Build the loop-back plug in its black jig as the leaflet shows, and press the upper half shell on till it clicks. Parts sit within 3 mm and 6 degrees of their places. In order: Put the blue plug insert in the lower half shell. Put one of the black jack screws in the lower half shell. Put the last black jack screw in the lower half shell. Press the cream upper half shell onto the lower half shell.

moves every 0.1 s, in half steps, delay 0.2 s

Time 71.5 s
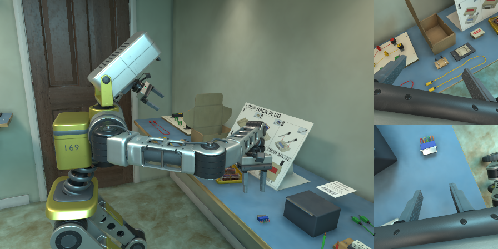C516 R563620455504598483402501482053e516570408 L468574605580559513486539409110e385602600

R502500465500496502500
R501500484
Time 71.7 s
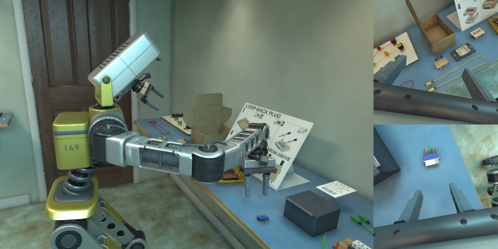C516 R564620450504598483402501480053e514570405 L468574605580559513486539409110e385602600

hold
R500500500
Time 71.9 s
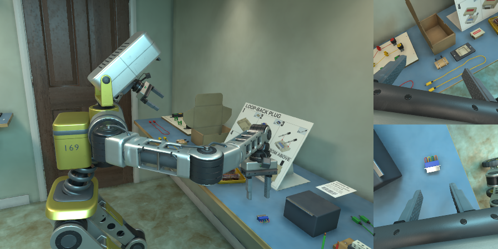C516 R564620447503598483402500479053e514570403 L468574605580559513486539409110e385602600

hold
R501502496500500498490
R503510481
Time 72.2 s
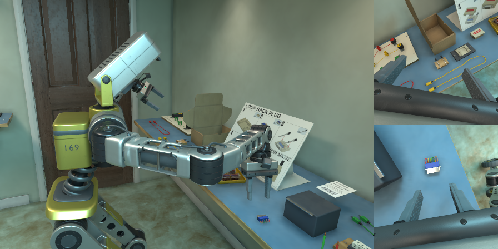C516 R564620447503598483402500479053e514570403 L468574605580559513486539409110e385602600

R506518463498502500500
R509528446498504500500
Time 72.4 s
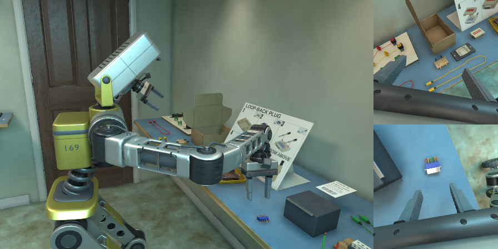C516 R564621447504598483402500479043e513571402 L468574605580559513486539409110e385602600

R510534440500504500500
R507536454
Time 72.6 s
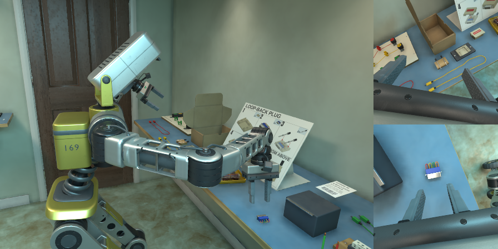C516 R565623442504598482402500480043e512572399 L468574605580559513486539409110e385602600

R503532479500502500500
R501520496
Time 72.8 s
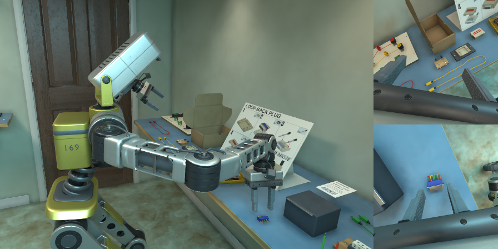C516 R566627435503598482402500482043e510573396 L468574605580559513486539409110e385602600

hold
hold
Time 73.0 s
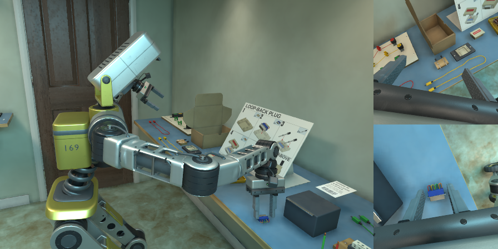C516 R566630434503598482402500482043e510574396 L468574605580559513486539409110e385602600

hold
R502500500
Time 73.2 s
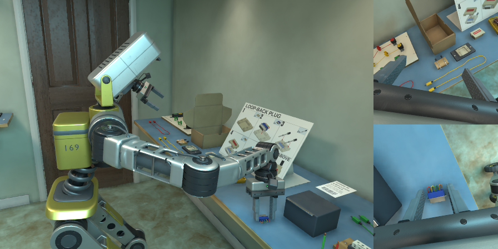C516 R566631434503598482402500482043e510574396 L468574605580559513486539409110e385602600

R502502500500500500481
hold
R500502500
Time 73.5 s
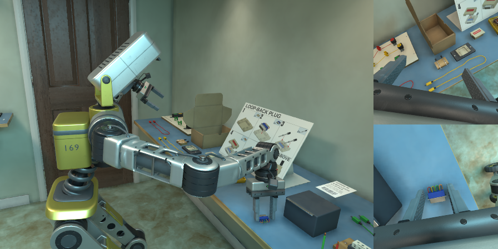C516 R566631434503598482402500482042e510574396 L468574605580559513486539409110e385602600

hold
R500498500
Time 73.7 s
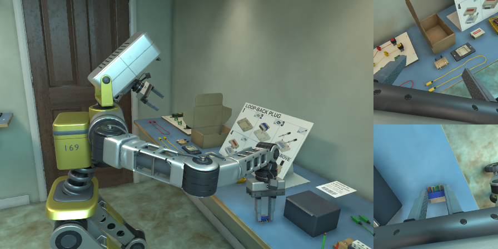C516 R566631434503598482402500482031e510574396 L468574605580559513486539409110e385602600

R500484502500498500500
R497466507500496500500
R484458525500488500500
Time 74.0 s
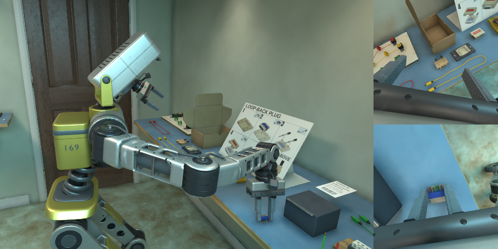C516 R567630434503598482402500482031e510574396 L468574605580559513486539409110e385602600

R471458547500478500500
R464460565500470500500
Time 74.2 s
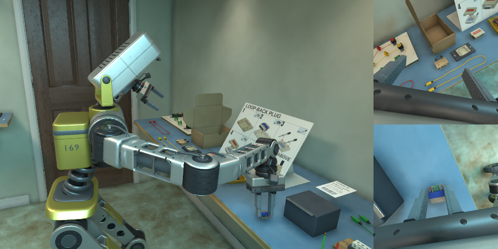C516 R565625436504598482402500478031e510572396 L468574605580559513486539409110e385602600

R459462572500466500500e511482516
R457464572500466502500e512480524
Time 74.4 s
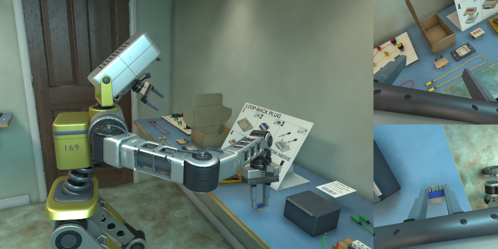C516 R561621443506598483406500467031e511571397 L468574605580559513486539409110e385602600

R459466570500468502500e512482526
R461470567500470500500
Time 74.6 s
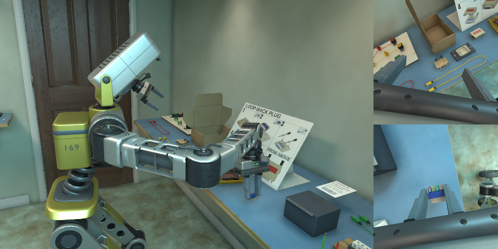C516 R556616451508598484411500455031e512569400 L468574605580559513486539409110e385602600

R465472559500472500500
R475480543500478502500
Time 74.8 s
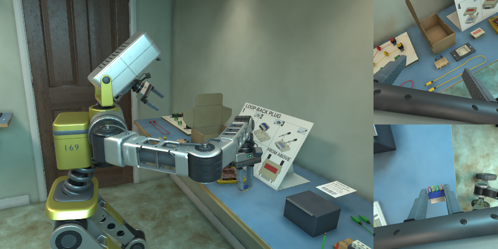C516 R552613458510598485417500445031e513567403 L468574605580559513486539409110e385602600

R485486529500486500500
R492492515
